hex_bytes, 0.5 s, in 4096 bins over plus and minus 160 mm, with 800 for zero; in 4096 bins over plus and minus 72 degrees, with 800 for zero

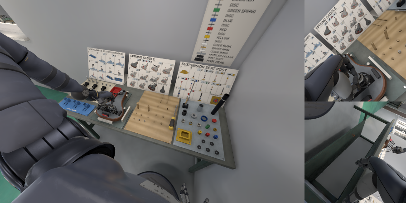R 233 746 -11, 52 30 80, -86 22 47, 96, tips 15 -12 123, 21 106 124, 4 106 125, -13 107 122, -28 104 102. L -278 527 434, 0 100 0, -46 0 -89, 0, tips 17 -36 106, 18 -57 109, 7 -44 63, -10 -42 57, -22 -41 51. Head 32 49. Camera 1449, 0 75 66, 100 0 0

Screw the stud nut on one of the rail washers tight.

8008008008008008000008008008008008008008008008008008008008008008008058017FA7FD7FE8A2FFF7F48148157F27F38098008008007F47EE7F27FB7F3801800800
